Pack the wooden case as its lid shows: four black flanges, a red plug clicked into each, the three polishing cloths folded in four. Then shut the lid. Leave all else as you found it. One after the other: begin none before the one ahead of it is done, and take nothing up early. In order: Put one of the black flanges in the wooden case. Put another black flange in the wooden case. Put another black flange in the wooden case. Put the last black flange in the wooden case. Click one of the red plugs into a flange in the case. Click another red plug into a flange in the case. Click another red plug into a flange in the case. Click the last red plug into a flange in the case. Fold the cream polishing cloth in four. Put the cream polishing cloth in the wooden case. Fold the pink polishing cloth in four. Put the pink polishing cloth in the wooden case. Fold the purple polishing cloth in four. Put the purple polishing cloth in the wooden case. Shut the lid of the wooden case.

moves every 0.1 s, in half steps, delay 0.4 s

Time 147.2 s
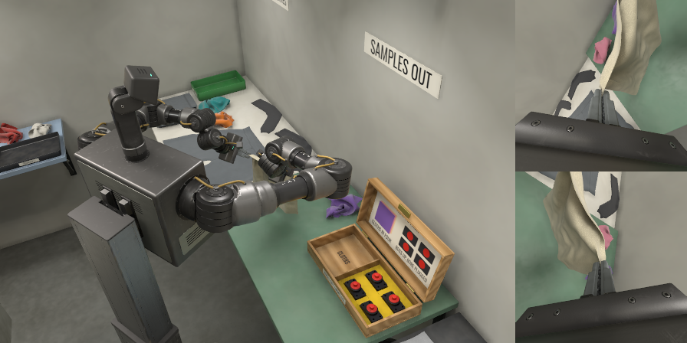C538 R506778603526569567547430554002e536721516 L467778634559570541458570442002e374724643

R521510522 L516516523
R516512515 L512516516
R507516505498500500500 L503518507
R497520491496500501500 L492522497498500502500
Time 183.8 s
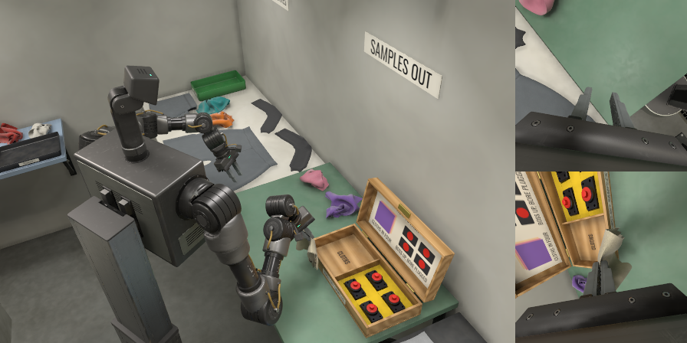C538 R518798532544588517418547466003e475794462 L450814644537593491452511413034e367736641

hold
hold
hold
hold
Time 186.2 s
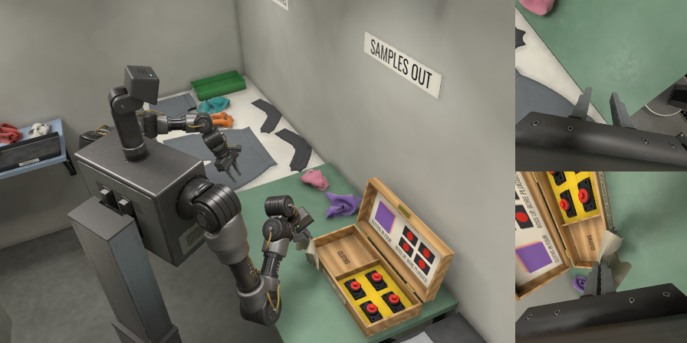C538 R517799532543589517417546468003e474794461 L451815644537593491452511413034e367736641

R513526506499502506500
R517530507497500506500
R521532508497500506500
R527530509497500508500
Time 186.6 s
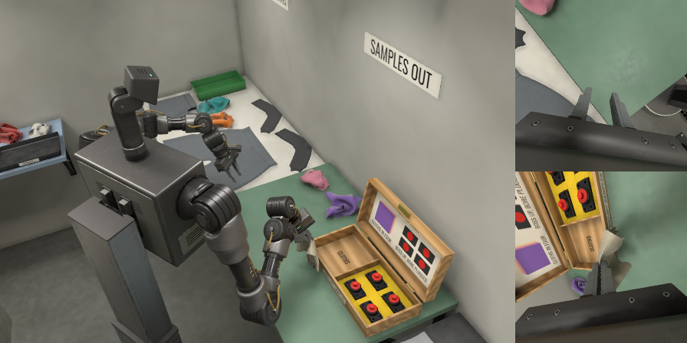C538 R519801532542589516417545467003e474794461 L451814644537593491452511413034e367736641

R531526511496500510500
R534522514496500510500
R536518514496500510500
R536518514496502510500
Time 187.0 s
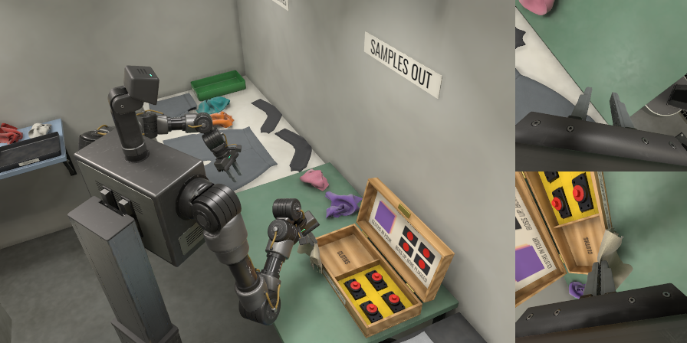C538 R522808534538591514415541467003e473794465 L450814644537593491452511413034e367736641

R536518514496502510500
R534520514497500508500
R533520512497500508500
R531520511497500508500
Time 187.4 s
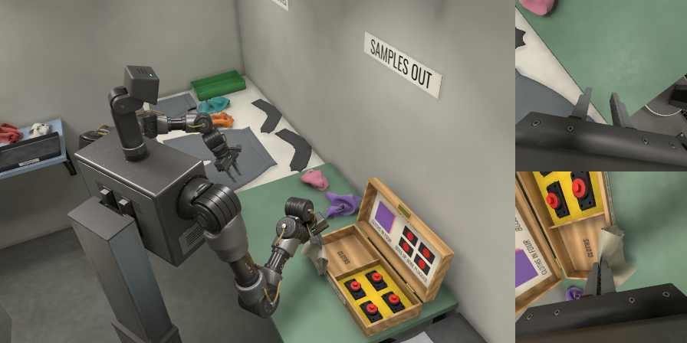C538 R530812537531594512412533466003e473795474 L450815644537593491452511413034e367736641

R531518511497500508500
R527520511497500508500
R527520511497500508500
R527522511497500508500
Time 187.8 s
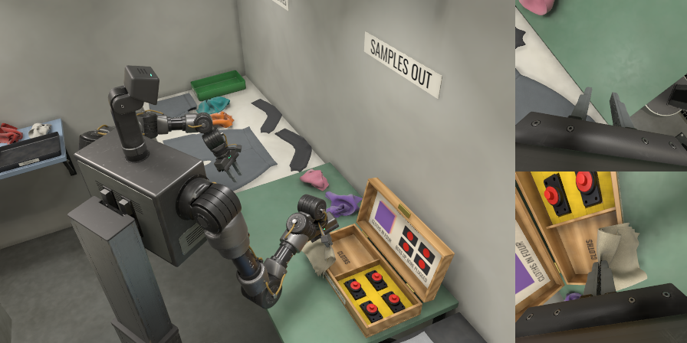C538 R537817539525596509410527465003e476794481 L451815644537593491452511413034e367736641

R527520509497500508500
R527520509499502508500
R525522510499500508500
R525522510497500508500
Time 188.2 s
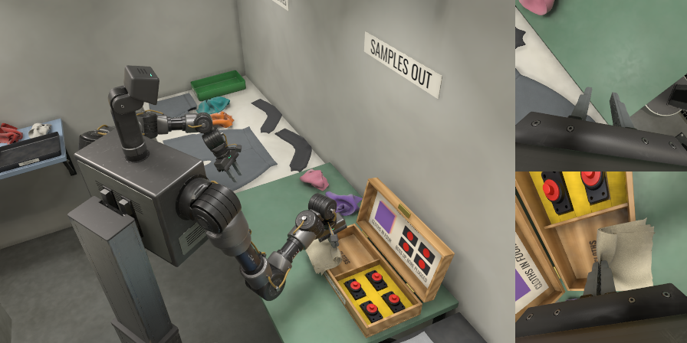C538 R542821542520598507409521464003e480792487 L451815644537593491452511413034e367736641

R525520510497500508500
R523518508497500508500
R521520508497500508500
R519520505497500508500
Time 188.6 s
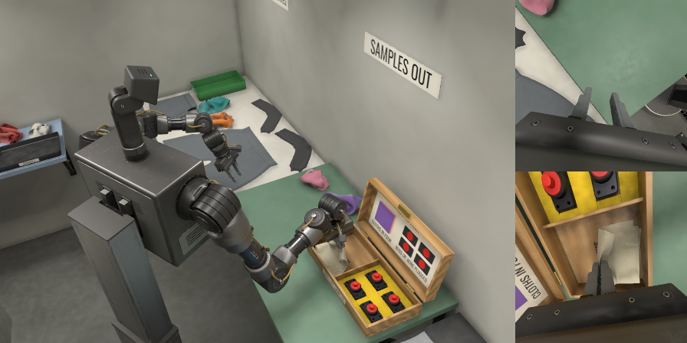C538 R548826544514599505408515464003e483790492 L451814644537593491452511413034e367736641

R519520505497500508500
R517520507497500508500
R515520507496502510500
R515518507496502510500
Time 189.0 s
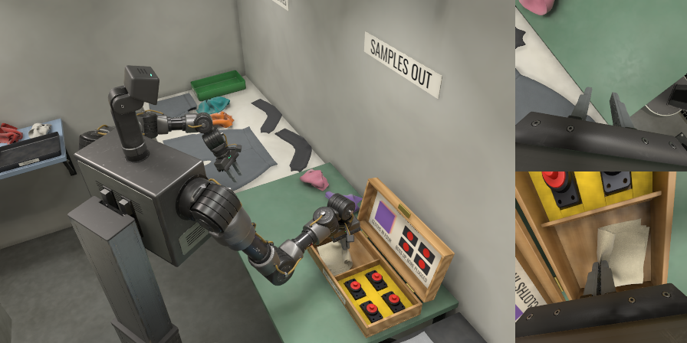C538 R553830546509600503407509464003e488787497 L451815644537593491452511413034e367736641

R515518505497500508500
R513516504499500506500
R510514504499500506500
R508512503499500506500
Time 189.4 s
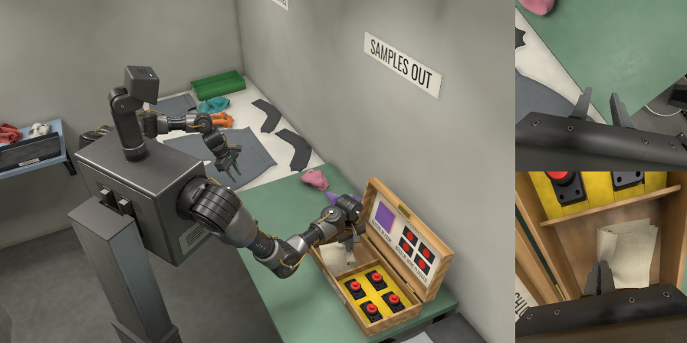C538 R556834547502600500407502464003e493783501 L451814644537593491452511413034e367736641

R508508503497500504500
R506506503
R502504500500500502500
hold
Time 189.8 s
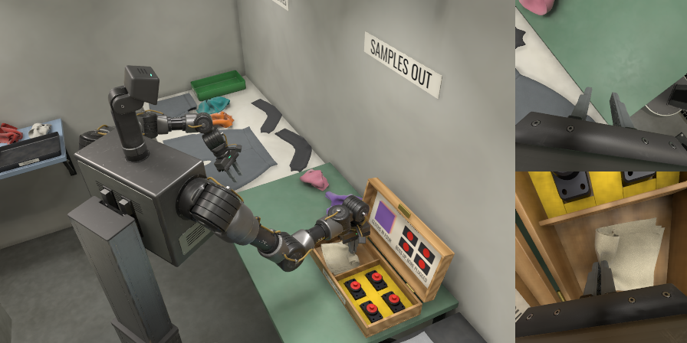C538 R559838548497600499407497464003e497780504 L451814644537593491452511413034e367736641

hold
hold
R500500500500500500510
R500500500500500500507
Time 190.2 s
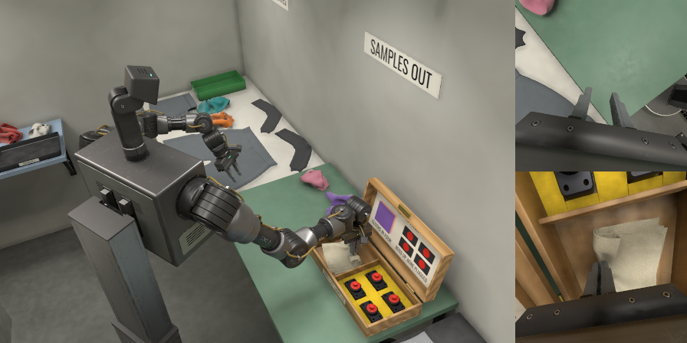C538 R560839548496600498407495464003e498779505 L451815644537593491452511413034e367736641

hold
hold
hold
hold
R500500500500500500507
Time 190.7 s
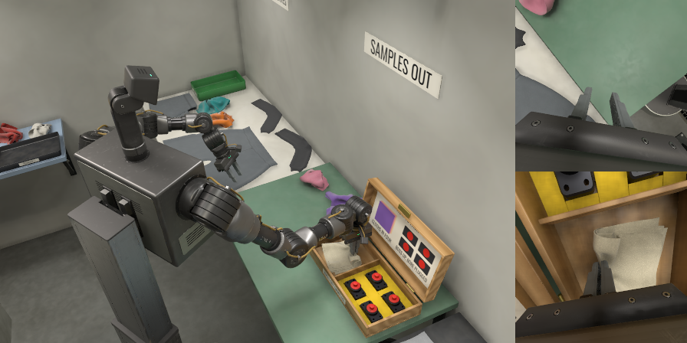C538 R560839548496600498407495464011e498779505 L451815644537593491452511413034e367736641

hold
hold
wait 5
R500498500500500500507
hold
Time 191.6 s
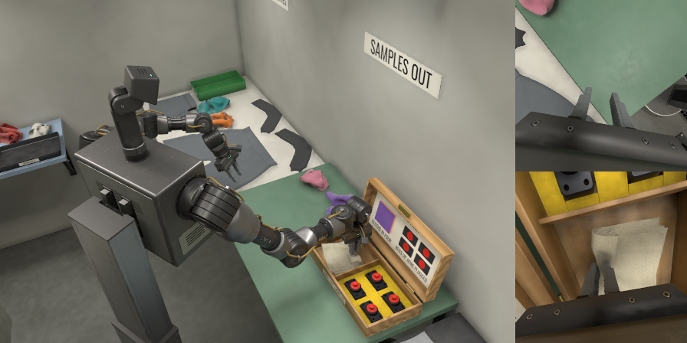C538 R560839548496600498407495464017e498779505 L451815644537593491452511413034e367736641

hold
hold
hold
hold
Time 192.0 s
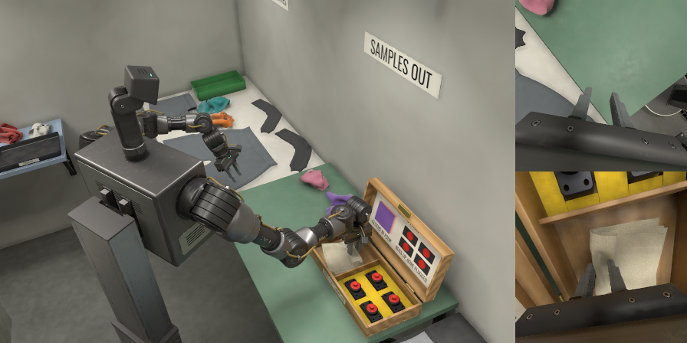C538 R560839548496600498407495464024e498779505 L451815644537593491452511413034e367736641

R500498500
R500492500500500498500
R500484500501500496500
R500478500503500492500
R498470500504500488500
R498462500504500488500
R498458500504500488500
R500460500506500487500
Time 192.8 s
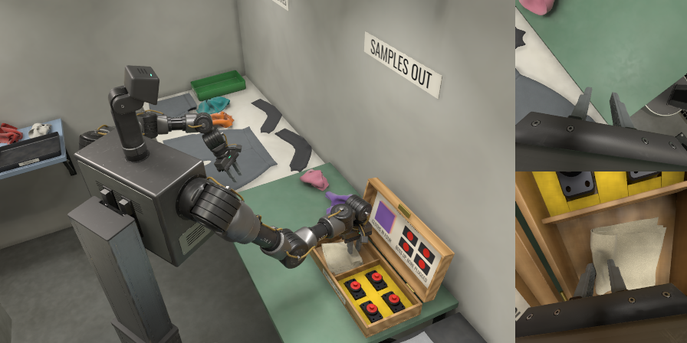C538 R560837548498600499407497464024e497780504 L451815644537593491452511413034e367736641

R500466500504500488500
R500472500504500490500
R500480500
R500488500501500496500
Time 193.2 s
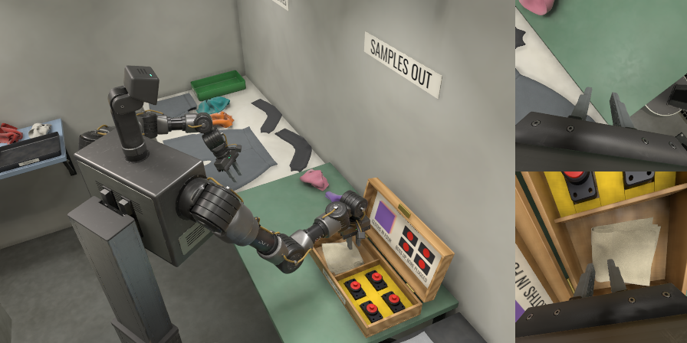C538 R560829548506600502407507464024e494783500 L450814644537593491452511413034e367736641

hold
hold
hold
hold
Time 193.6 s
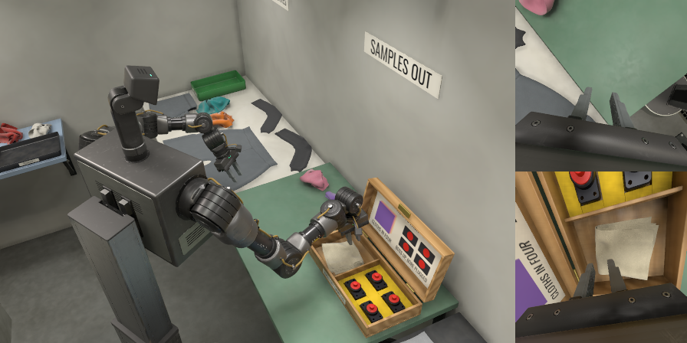C538 R559823549513599504408513464024e493784499 L451814644537593491452511413034e367736641

R498498502500496500500
R495496503500494498500 L500500500500500498500
R491492507499488496500
R486488510499484494503 L498500500498502498500
R481482515497476491500 L498498498499502496500
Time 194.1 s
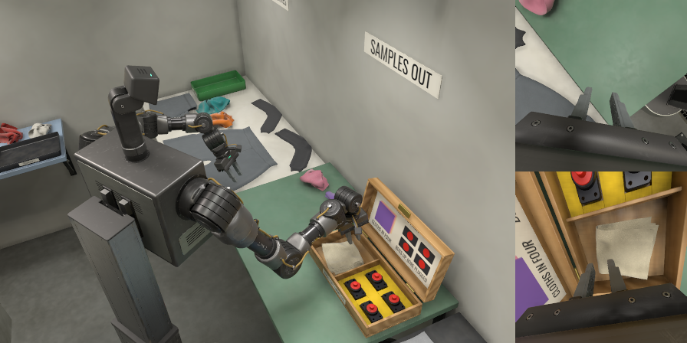C538 R560823548513599504408514464024e493784498 L451815644537593491452511413034e367736641

R477480518496472489500 L496498497499502494500
R474478520496470487500 L498498498497502493500
R472476520496468487500 L498500500497502495500
R472476520496466487500 L498500500499502496500
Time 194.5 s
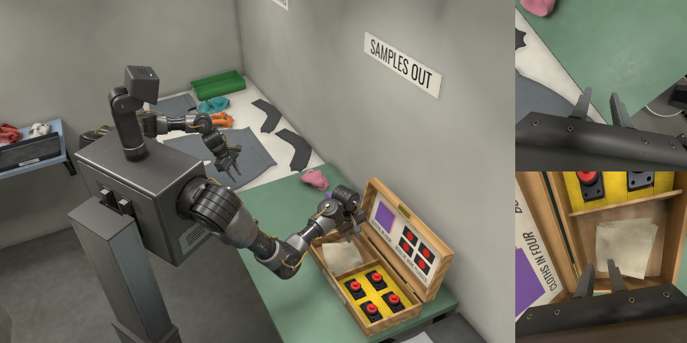C538 R557821550516599505412517455027e491785497 L451815644538592490451511413034e365736641

R474476522496466489500 L498500498499504494500
R474478522498468489500e485504504 L500498498497504493500
R474478524498468488503e485504504 L498500500497502493500
R473478526496468487500e492504501 L498500500497502495500
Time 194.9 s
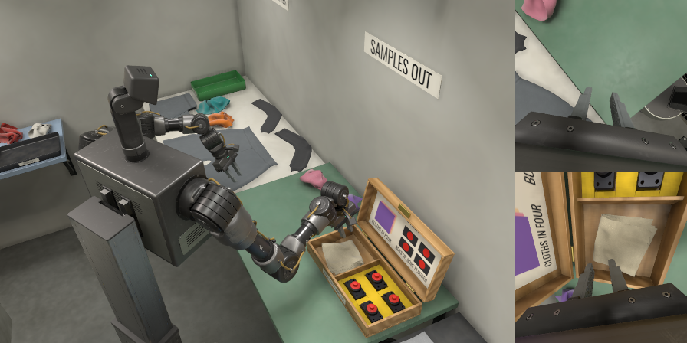C538 R552817554524597506426522436027e489787495 L450814644541590488451511414034e363737641

R477476529496468487500 L498500498499502496500
R481476531496468487500 L500498498499502494500
R484478534496468487500 L498500498499502494500
R486478538496470487500 L498500498499502496500
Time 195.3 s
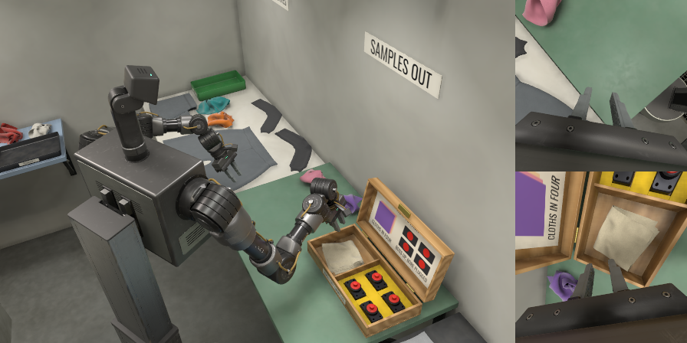C538 R547812559530595510445526420030e487787495 L450814643545588486449512415034e360738641

R487478542496470485503 L498500498499502496500
R488476545496468485500 L500500498499504496500
R490476547496468485505 L500500498499504496500
R492478549496468485500 L499500496499502496500
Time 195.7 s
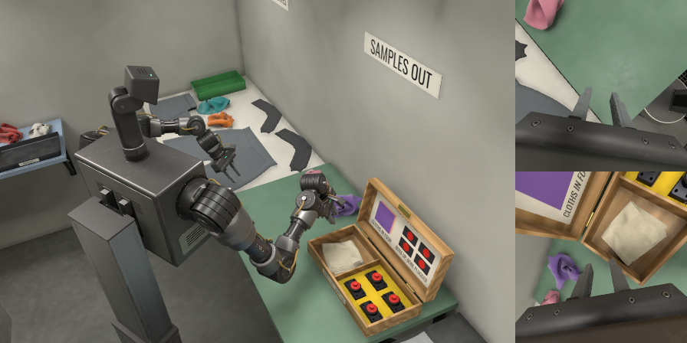C538 R543807566536592515468528410030e488787496 L450814643548586484448513415034e358739640

R494478550497470483500 L498500498499502496500
R493478552497470483500 L498498498499502494500
R491478551497468483500 L500498498499502494500
R491478551496468485500 L498500498499502496500
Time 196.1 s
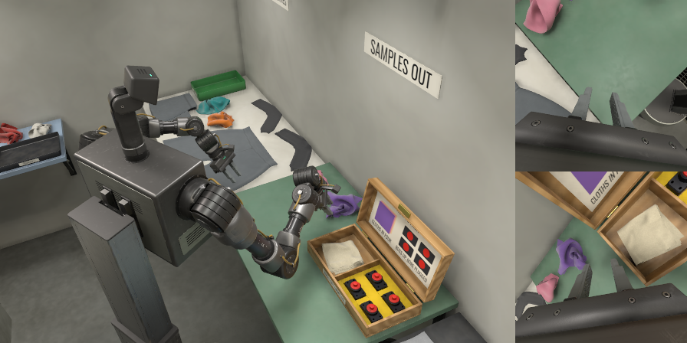C538 R540802575542588521492527404035e492785499 L450814643550585482447514416034e357739640

R491476551496468485504 L498500498499502496500
R491476551496468485500 L498500498499502496500
R491478551496468485500 L499500496499504496500
R491476551496470485500 L499500496499504496500
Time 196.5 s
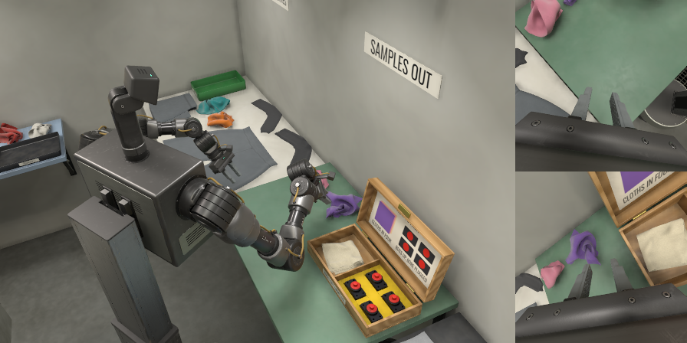C538 R539798586547583529516524404035e497781502 L449814642553583481446515417034e355740640

R491476551497470483500 L498500498499502496500
R491476551499468484500 L498500498499502496500
R491478551496468485504 L500500498499502496500
R491478553496468485500 L500500498499502494500
